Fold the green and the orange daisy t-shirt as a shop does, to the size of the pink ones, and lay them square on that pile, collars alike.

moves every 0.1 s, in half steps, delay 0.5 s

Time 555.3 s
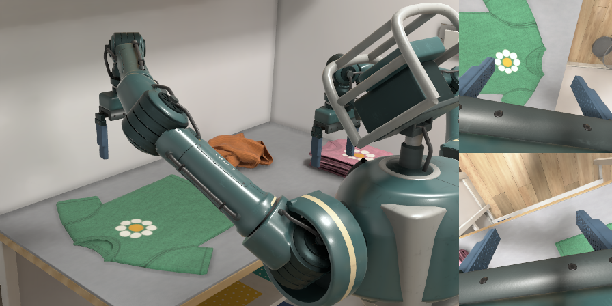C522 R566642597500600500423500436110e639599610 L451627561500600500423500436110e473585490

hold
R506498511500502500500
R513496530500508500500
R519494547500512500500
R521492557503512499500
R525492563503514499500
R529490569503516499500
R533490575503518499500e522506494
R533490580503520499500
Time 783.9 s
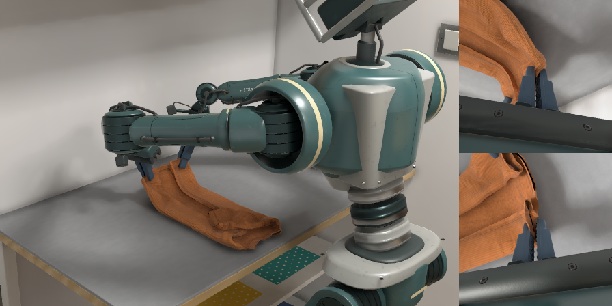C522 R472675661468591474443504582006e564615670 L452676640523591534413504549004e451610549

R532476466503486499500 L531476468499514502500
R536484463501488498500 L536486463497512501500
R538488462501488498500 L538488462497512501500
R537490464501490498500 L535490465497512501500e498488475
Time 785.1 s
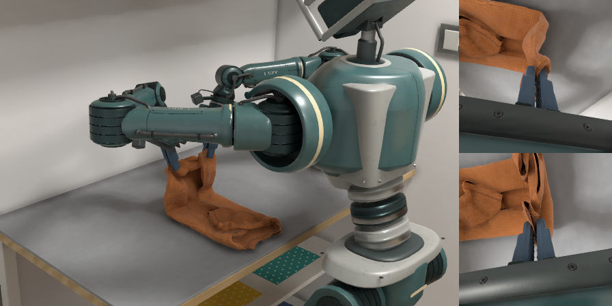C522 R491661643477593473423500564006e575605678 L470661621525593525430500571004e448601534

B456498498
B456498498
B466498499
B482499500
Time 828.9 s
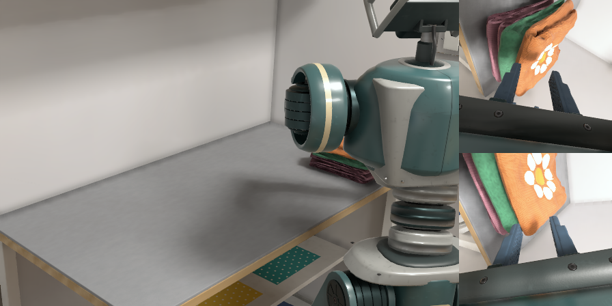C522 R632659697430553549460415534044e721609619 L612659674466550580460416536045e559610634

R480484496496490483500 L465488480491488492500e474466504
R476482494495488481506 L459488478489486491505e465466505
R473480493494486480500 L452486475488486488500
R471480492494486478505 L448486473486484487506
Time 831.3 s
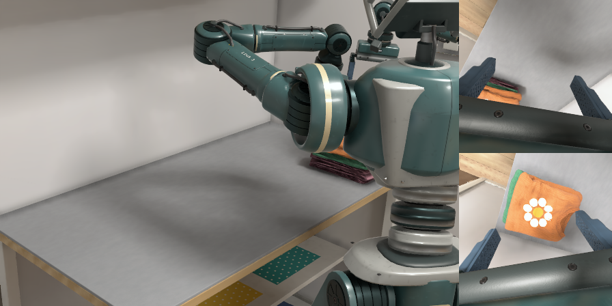C522 R604622687496600504400495509110e673580652 L556630638484597517405480525110e492579614

hold
hold
hold
R498502499
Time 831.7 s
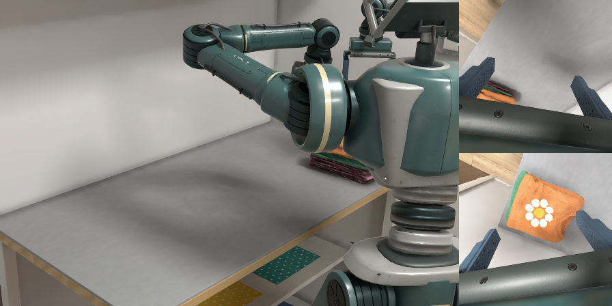C522 R602620686503600502400502505110e667578653 L552628636488599511403485521110e487580610

hold
hold
hold
hold
hold
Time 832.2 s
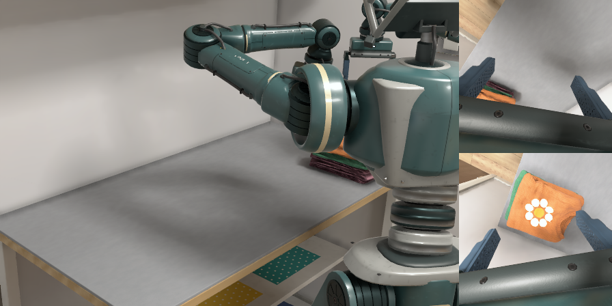C522 R602620686502600503400502505110e667578653 L552629636487599511403485521110e487580610

hold
hold
hold
hold
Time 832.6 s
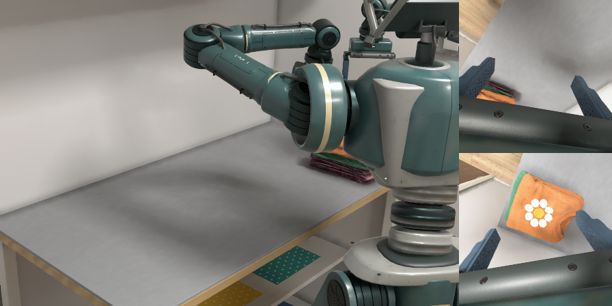C522 R602620686502600503400502505110e667578653 L552629636487599511403485521110e487580610

hold
hold
hold
hold
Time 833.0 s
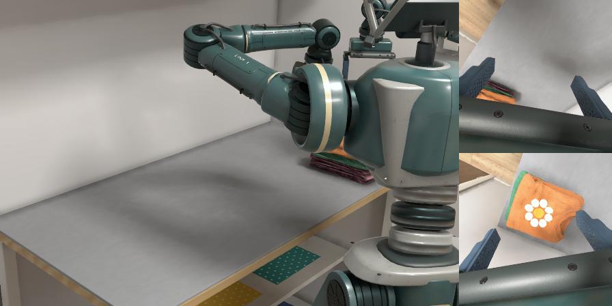C522 R602620686502600503400502505110e667578653 L552629636487599511403485521110e487580610

done
